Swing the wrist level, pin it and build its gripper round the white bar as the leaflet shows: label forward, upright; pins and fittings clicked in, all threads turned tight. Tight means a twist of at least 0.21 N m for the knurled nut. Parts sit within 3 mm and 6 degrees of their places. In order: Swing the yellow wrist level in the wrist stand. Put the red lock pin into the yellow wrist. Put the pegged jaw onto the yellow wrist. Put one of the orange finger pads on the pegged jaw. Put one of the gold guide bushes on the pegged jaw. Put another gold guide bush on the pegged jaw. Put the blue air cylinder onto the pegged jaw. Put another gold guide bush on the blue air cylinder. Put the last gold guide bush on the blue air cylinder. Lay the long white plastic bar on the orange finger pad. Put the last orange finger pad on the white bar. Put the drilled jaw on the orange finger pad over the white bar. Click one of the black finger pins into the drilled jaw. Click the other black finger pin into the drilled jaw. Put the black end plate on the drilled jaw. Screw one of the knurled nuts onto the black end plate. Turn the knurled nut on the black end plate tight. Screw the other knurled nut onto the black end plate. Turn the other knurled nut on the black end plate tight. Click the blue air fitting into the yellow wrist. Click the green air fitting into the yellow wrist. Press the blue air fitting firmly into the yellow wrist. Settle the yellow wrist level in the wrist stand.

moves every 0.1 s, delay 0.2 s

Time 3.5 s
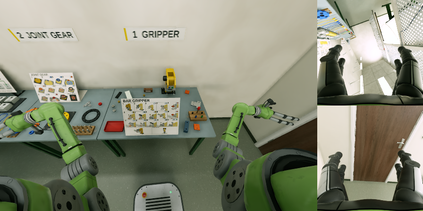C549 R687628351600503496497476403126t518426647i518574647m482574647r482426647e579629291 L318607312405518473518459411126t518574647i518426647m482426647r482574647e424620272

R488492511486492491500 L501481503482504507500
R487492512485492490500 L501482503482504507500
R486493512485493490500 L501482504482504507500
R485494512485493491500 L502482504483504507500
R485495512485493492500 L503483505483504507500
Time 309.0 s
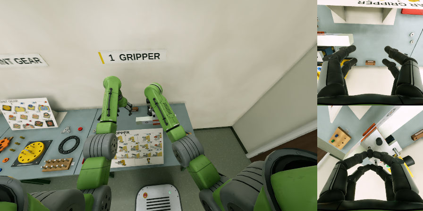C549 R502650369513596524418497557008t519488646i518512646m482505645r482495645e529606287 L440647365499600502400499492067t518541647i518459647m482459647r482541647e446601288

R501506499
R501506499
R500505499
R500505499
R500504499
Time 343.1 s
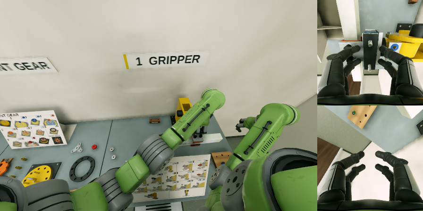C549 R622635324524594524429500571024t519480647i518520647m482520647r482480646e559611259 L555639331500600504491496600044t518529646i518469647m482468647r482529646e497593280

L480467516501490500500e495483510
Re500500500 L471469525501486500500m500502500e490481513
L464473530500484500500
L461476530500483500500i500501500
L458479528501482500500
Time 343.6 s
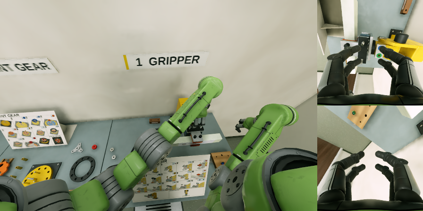C549 R622636324524594524429500571024t519480647i518520647m482520647r482480646e558612260 L548626338500600505478495598043t518529646i518470646m482470646r482529646e494586284

L455483525501482500500
L452488521501482500500e478497510
L450493518501482500500e477503507
L448497516500482500500e476504506
L447498514500483500500e475502504
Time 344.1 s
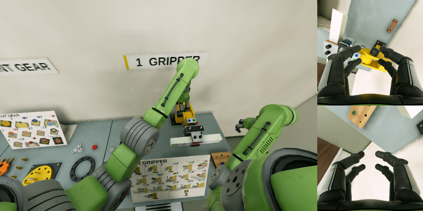C549 R622636324524594524429500571024t519480647i518520647m482520647r482480646e559612259 L525616353499600505448495585042t518529646i518471646m482471647r482529646e484579289

L447499513501483500500e476501503
L447500513501483500500
L447500513500483500500
L447499514500483500500
L447499514501483500500
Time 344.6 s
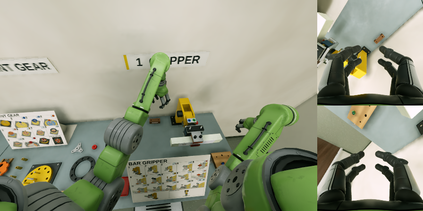C549 R622636324524594524429500571024t519480647i518520647m482520647r482480646e559612259 L498615361499600506424495564042t518529646i518471646m482471647r482529646e471581291

L447500513501483500500
L447501512501483500500
L447503510501482500500
L449506507501481500500
L451510504500481500500
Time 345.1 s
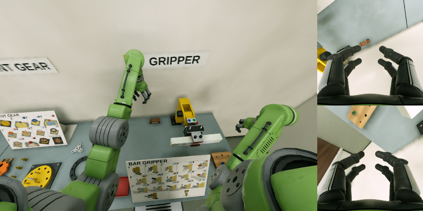C549 R623636324524594524429500571024t519480647i518520647m482520647r482480646e559612259 L470616369498600506407496537042t518529646i518471646m482471647r482529646e459580294

Re500499501 L455515500501481500500e482513501
Re500498500 L457519496501481500500e483518497
L461524492501481500500
L464527488501481500500
L468531483501481500500
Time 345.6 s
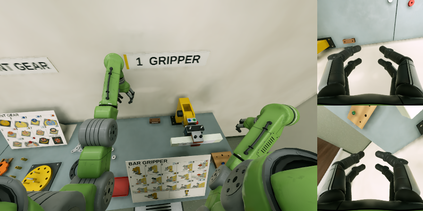C549 R623635323524594524429500571024t519480647i518520647m482520647r482480646e559611259 L445622371497600506400496503042t518529646i518471646m482471647r482529646e449584294

L471535480501481500500
L475539477500481500500
L478541474500482500500
L481542472501483500500
L482543471501483500500
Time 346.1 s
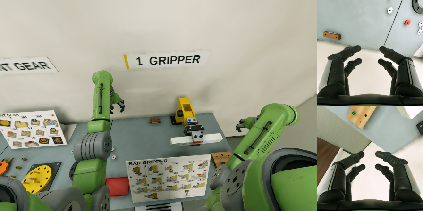C549 R623635324524594524429500571024t519480647i518520647m482520647r482480646e559610259 L429639363495600505405497468042t518529646i518471646m482471647r482529646e443596285

L483543471500483499500
L483543471500483499500
L483543472500483500500
L483543472501483500500
L483543471501483500500
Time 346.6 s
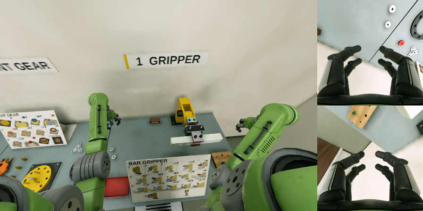C549 R623635324524594524429500571024t519480647i518520647m482520647r482480646e559610259 L419662348495600505420499440042t518529646i518471646m482471647r482529646e442609271

L483543471501483500500
L483542472500483500500
L484541472500483500500
L486536476501486500500
L490528482501490500500
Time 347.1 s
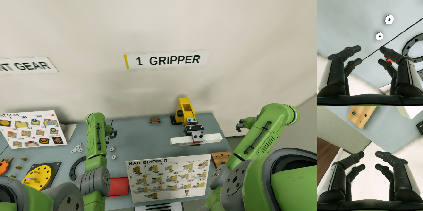C549 R623635324524594524429500571024t519480647i518520647m482520647r482480646e559610260 L410685334494600503443500418042t518529646i518471646m482471647r482529646e442618260

L494519489501494500500
L497513494500497501500
L499507498
L500503499
hold
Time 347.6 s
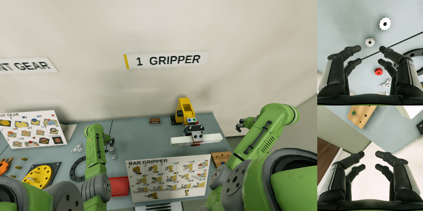C549 R623635324524594524429500571024t519480647i518520647m482520647r482480646e559610260 L405699326494600503458500409042t518529646i518471646m482471647r482529646e442623256

hold
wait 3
L501499500
hold
hold
L500500499
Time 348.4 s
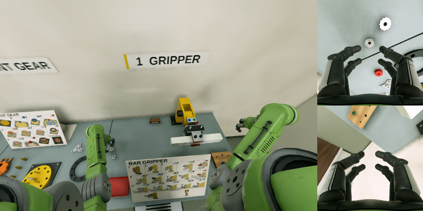C549 R623635324524594524429500571024t519480647i518520647m482520647r482480646e559610260 L405700326494600503458500409042t518529646i518471646m482471647r482529646e442623256

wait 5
L500504500
L499509500
L499514500
L500518500
L500517500501499500500
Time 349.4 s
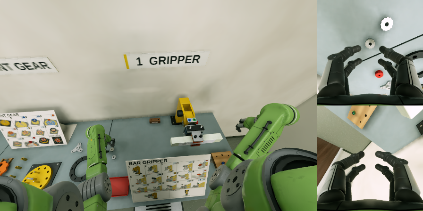C549 R623635324524594524429500571024t519480647i518520647m482520647r482480646e559610260 L405703326494600503458500409042t518529646i518471646m482471647r482529646e442623256

L500514499
L500510498
L500506499
hold
hold
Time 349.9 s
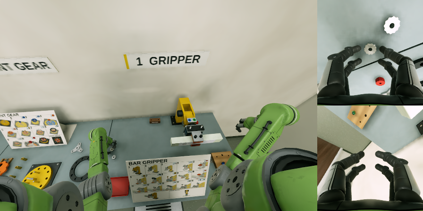C549 R623635324524594524429500571024t519480647i518520647m482520647r482480646e559610260 L405711326494600503458500409042t518529646i518471646m482471647r482529646e442626258

Lt500498500i500502500m500503500r500498500
L500500499t500496500i500505500m500505500r500495500
Lt500496500m500505500
Lt500496500i500504500m500505500r500496500
Lt500496500i500504500m500505500r500496500
Lt500496500i500504500m500505500r500496500
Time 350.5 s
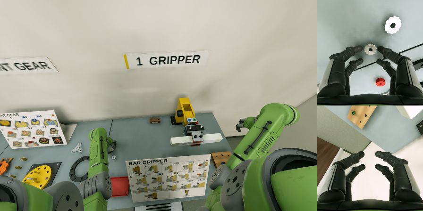C549 R623635324524594524429500571024t519480647i518520647m482520647r482480646e559610260 L405711326494600503458500409033t518525646i518475646m482475647r482525646e441626258

Lt500496500i500504500m500505500r500496500
Lt500501500i500499500m500505500r500496500
Lm500505500r500496500
Lm500505500r500496500
Lm500505500r500496500
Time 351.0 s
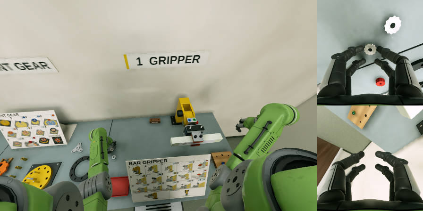C549 R623635324524594524429500571024t519480647i518520647m482520647r482480646e559610260 L405711326494600503458500409029t518522647i518477647m482483647r482519646e441626258

Lm500505500r500496500
Lm500505500r500496500
Lm500505500r500496500
Lm500505500r500496500
Lm500505500r500496500
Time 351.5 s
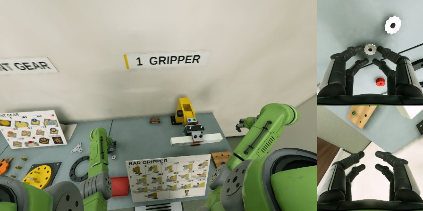C549 R623635324524594524429500571024t519480647i518520647m482520647r482480646e559610260 L405711326494600503458500409030t518523646i518477646m482490647r482513646e441626258

Lr500495500
Lr500495500
Lr500495500
Lt500493498i500510497m500512494r500490495
Lt500479492i500529488m500530482r500473483
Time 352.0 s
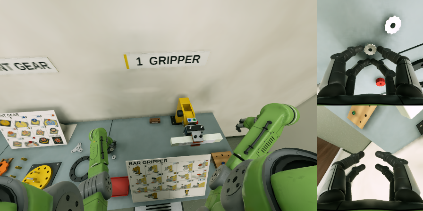C549 R623635324524594524429500571024t519480647i518520647m482520647r482480646e559610260 L405711326494600503458500409030t518523646i518477646m482494647r482508647e441626258

Lt500498500i500503500m500505498r500495498
Lt500486495i500520492m500523487r500477488
Lt500473487i500537480m500538472r500462473
Lt500474487m500537472
Lt500480491i500528487m500531480r500470481
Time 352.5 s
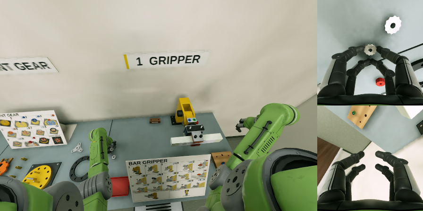C549 R623635324524594524429500571024t519480647i518520647m482520647r482480646e559610260 L405711326494600503458500409024t518520646i518480646m482496647r482506646e441626258

Lt500485494i500522491m500524486r500476487
hold
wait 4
L500499499
L500496499
L500493499
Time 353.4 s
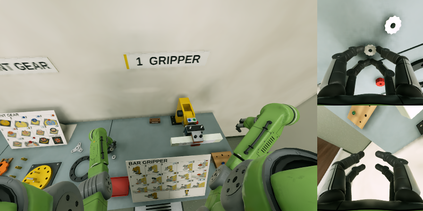C549 R623635324524594524429500571024t519480647i518520647m482520647r482480646e559610260 L405711326494600503458500409023t518520646i518480646m482496647r482506646e441626258

L500489499
L500486499
L500485499t500483494i500524490m500527484r500473485
L500486500t500480492i500529487m500531480r500469481
L500489499t500476489i500533483m500535475r500465476
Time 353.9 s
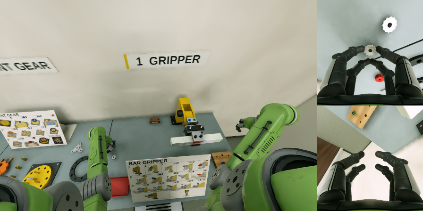C549 R623635324524594524429500571024t519480647i518520647m482520647r482480646e559610260 L405706326493600504458501409023t518520646i518480646m482496647r482506646e442625257

L500493499t500473487i500537480m500539471r500461472
Lt500470484i500541475m500542466r500458467
Lt500468481i500545471m500545461r500456462
Lt500468482r500456463
hold
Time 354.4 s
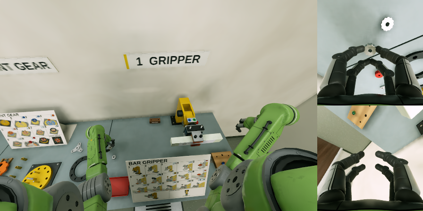C549 R623635324524594524429500571024t519480647i518520647m482520647r482480646e559610260 L405702326493600503458500409022t518519646i518481645m482496647r482505646e442623256

Lt500469483
hold
L500498500
L503496505500499500500
L507494512500498500500
L514489524500495500500
L520485533500493499500
L524482540501492499500
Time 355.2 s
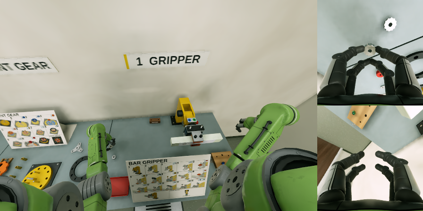C549 R623635324524594524429500571024t519480647i518520647m482520647r482480646e559610260 L407701329493600503460500408022t518518645i518480645m482496646r482505646e442623258

L526481541501491500500
L529478539501490500500
L533476534500490499500
L538474526500491499500
L541472518501491500500e512488514
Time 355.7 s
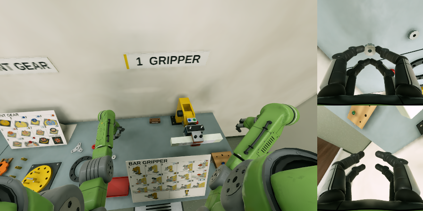C549 R623635324524594524429500571024t519480647i518520647m482520647r482480646e559610259 L419692349493600503474501403022t518518645i518480645m482496646r482505646e442617273

L543472508501490500500e514491505
L544471499501490499500
L542473487500491499500
L540475477500491499500
L537478473500491499500e511497478
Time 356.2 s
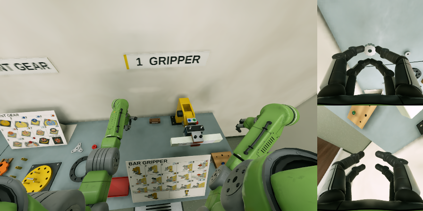C549 R623635323524594524429500571024t519480647i518520647m482520647r482480646e559611259 L441678357493600503492502400022t518518645i518480645m482496646r482505646e449611278

Re501500501 L533480473500492499500e508506479
Re500499501 L524485478499494499500e506508486
Re500498500 L515491486499496500500e503506492
L506496493499498500500
L501499497
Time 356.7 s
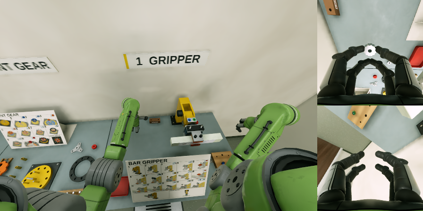C549 R623634324524594524429500571024t519480647i518520647m482520647r482480646e559610260 L460666346493600503507503400022t518518645i518480645m482496646r482505646e453610268

hold
hold
hold
hold
hold
hold
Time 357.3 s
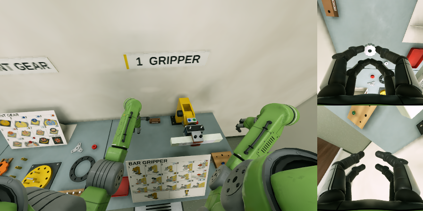C549 R623635324524594524429500571024t519480647i518520647m482520647r482480646e559610259 L462666344493600502509502400022t518518645i518480645m482496646r482505646e454611267

hold
B497498500
L499499498 B488492500
B475483500
B463476500
B455471500
B451468500
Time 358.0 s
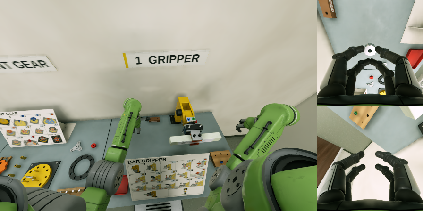C549 R623634322525594524429501571024t519480647i518520647m482520647r482480646e561610256 L463667342493600501509502400022t518518645i518480645m482496646r482505646e456611263

B451468501
B457472501
B467479500
B479487500
hold
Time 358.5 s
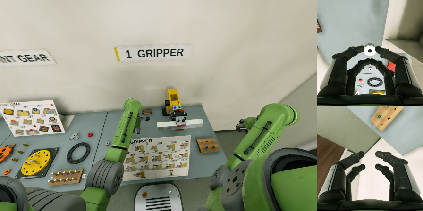C549 R622635325524594525429499571024t519480647i518520647m482520647r482480646e557610261 L461665344492600502509503400022t518518645i518480645m482496646r482505646e452611269

hold
hold
hold
hold
hold
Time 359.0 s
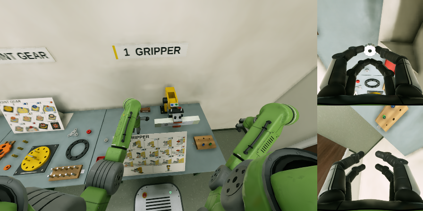C549 R622635324524594524429500571024t519480647i518520647m482520647r482480646e559610259 L461666343493600502509502400022t518518645i518480645m482496646r482505646e454611266

hold
hold
hold
L499499500
R499499499 L502493500500499500500
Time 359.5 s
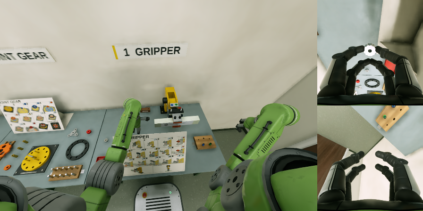C549 R622635324524594525429500571024t519480647i518520647m482520647r482480646e558610260 L461666344493600502509502400022t518518645i518480645m482496646r482505646e454611267

Re500500500 L506485500500497500500e502500505
L512473502501495500500e505498509
L517463504501493500500e507491513
L521457506500491500500e509482517
L522454507500491499500
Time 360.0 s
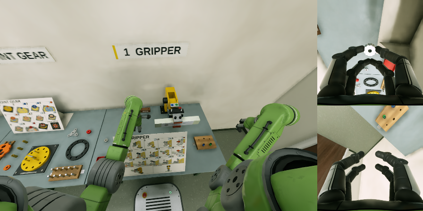C549 R623635324524594524429500571024t519480647i518520647m482520647r482480646e559610259 L464660344493600502513503401022t518518645i518480645m482496646r482505646e455610268

L525455507500490499500
L528458507500490500500e514474521
L534463509500490500500
L539469511500489499500
L544477512500489499500
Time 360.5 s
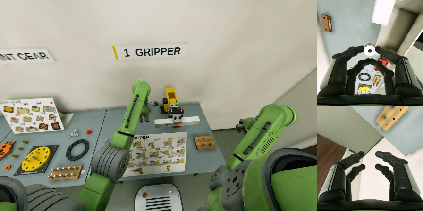C549 R623635324524594524429500571024t519480647i518520647m482520647r482480646e559610259 L478638348493600501529503404022t518518645i518480645m482496646r482505646e461598277

L547486513501490499500
L548493514501490499500
L548497514501490499500e528489522
L545499512501491499500e528494521
Re501501501 L539500510502493499500e525499518
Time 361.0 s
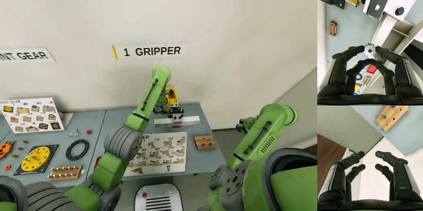C549 R623635324524594524429500571024t519480647i518520647m482520647r482480646e558610259 L501627355493600499547503412022t518518645i518480645m482496646r482505646e473585288

L526502507502495499500e517501512
L513504504e509503506
Re501500501 L504505501e503507502
L500504499501500499500
L498503499
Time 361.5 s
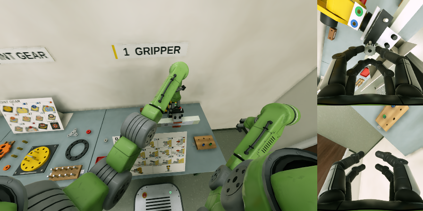C549 R622634323524594524429500571024t519480647i518520647m482520647r482480646e558610259 L518627360493600499557503418022t518518645i518480645m482496646r482505646e483581296

hold
hold
hold
hold
hold
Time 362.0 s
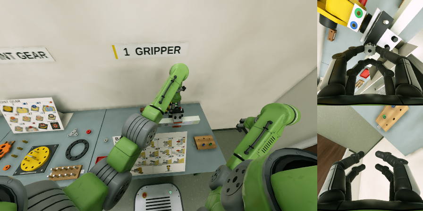C549 R622634323524594524429500571024t519480647i518520647m482520647r482480646e559610259 L519628361493600500557504418022t518518645i518480645m482496646r482505646e484583296

hold
hold
L498499498
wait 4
L499499498
hold
hold
hold
L499501498
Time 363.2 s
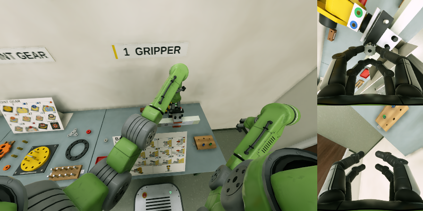C549 R622634323524594524429500571024t519480647i518520647m482520647r482480646e558610259 L519628360493600500557504418022t518518645i518480645m482496646r482505646e484583296

L499504498500500501500
L499506498
L499505499
L498507499
L498508499
L499507499t500470484i500546470
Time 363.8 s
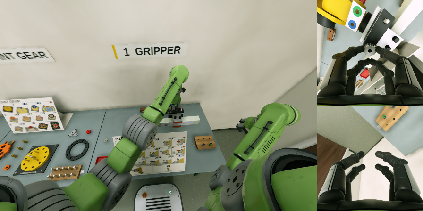C549 R622634323524594524429500571024t519480647i518520647m482520647r482480646e558610259 L519631360492600499557504418022t518518645i518480645m482496646r482505646e484585296

L499505499
hold
hold
hold
hold
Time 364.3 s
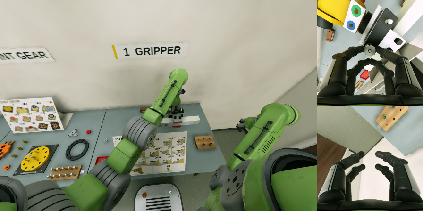C549 R622634323524594524429500571024t519480647i518520647m482520647r482480646e558610259 L519634360492600500557504418022t518518645i518481645m482496646r482505646e484587296

hold
L498500500500513499500
L497499501500528499500
L497499503500543500500
L497499505500553502500
L499499505500558502500
L500499505500559502500
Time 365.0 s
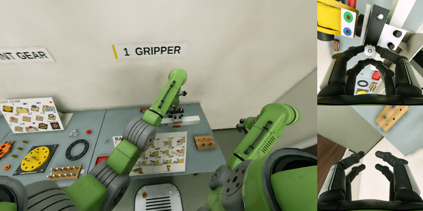C549 R622634323524594524429500571024t519480647i518520647m482520647r482480646e559610259 L518634362493600502524504403022t518518645i518481645m482496646r482505646e483590296

L502499504500559502500
L503499504500559502500
L504499503500559502500
Re501499501 L505499501500559502500e502513505
Re501498501 L505499500500559502500e502512505
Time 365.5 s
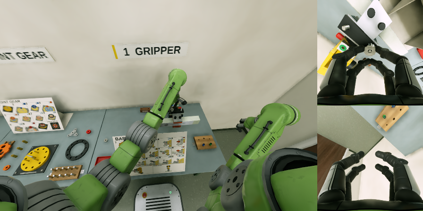C549 R622634323524594524429500571024t519480647i518520647m482520647r482480646e558610259 L519634365495600509426502433022t518518645i518481645m482496646r482505646e484596297

L505499499500559502500e501508504
L505499497500559502500e501503502
L505499496500559502500
L504499495500559502500
L504499494500558502500e500498502
